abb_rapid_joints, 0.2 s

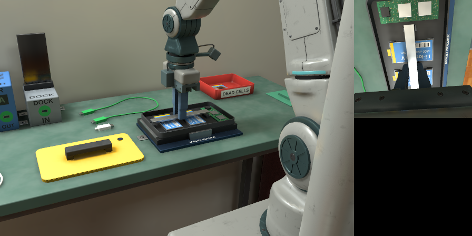R joints 6 16 13 120 -5 44 -79, 470 38 52, 1 0 -100, -100 2 -1, 17. Torso joints 392. Base. Camera -265 424 409, 81 -42 -41, -45 -89 1
MoveAbsJ [5.6,15.8,12.6,120.0,-5.1,44.3,-79.0], vmax, fine, tool0;
g_MoveTo 16.7;
Set_torso [391.9];
Set_base [0.0,0.0,0.0];

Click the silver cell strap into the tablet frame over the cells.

MoveAbsJ [5.6,16.2,12.6,120.2,-5.3,43.6,-79.1], vmax, fine, tool0;
g_MoveTo 0.1;
Set_base [0.1,0.0,0.0];
